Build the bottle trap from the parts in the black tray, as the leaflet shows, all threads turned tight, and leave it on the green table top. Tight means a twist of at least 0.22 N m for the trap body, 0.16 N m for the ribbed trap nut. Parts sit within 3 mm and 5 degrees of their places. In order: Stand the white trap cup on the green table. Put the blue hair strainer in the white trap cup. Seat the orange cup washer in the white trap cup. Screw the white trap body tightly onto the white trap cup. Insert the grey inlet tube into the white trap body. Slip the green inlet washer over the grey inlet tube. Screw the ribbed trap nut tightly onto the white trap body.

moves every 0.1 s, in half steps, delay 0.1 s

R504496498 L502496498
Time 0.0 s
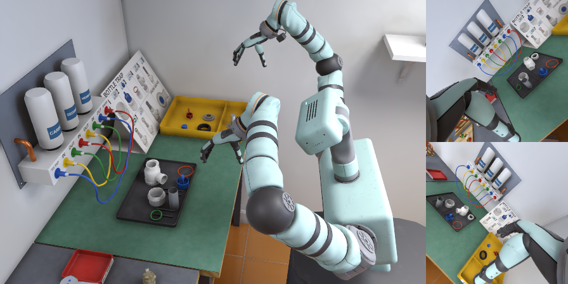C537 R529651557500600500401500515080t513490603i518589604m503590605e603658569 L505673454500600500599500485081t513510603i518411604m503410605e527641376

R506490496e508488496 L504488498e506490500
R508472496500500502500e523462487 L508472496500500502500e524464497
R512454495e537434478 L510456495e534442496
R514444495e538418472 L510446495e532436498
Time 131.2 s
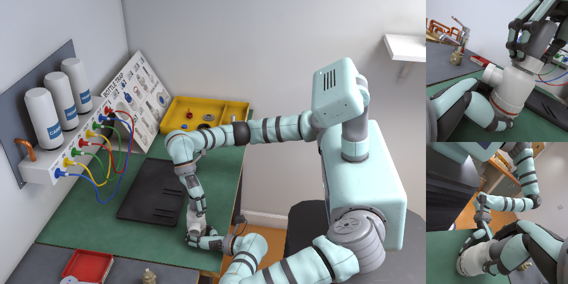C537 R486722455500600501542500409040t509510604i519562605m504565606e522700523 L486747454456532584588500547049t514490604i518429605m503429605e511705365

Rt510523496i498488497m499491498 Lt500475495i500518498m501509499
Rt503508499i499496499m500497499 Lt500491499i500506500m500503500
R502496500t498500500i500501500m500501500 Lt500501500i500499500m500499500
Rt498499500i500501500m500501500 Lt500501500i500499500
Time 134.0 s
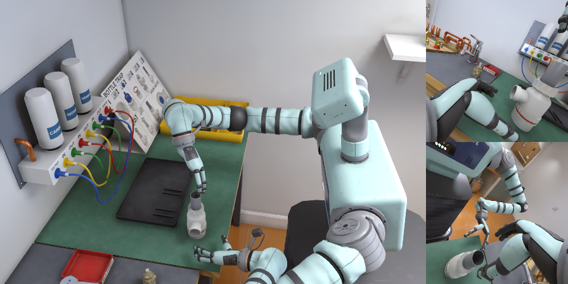C537 R486695455500600501541501409066t512500604i518578605m503578605e517684522 L496740435455532583588500548080t513507604i518415605m503414606e516700348

done
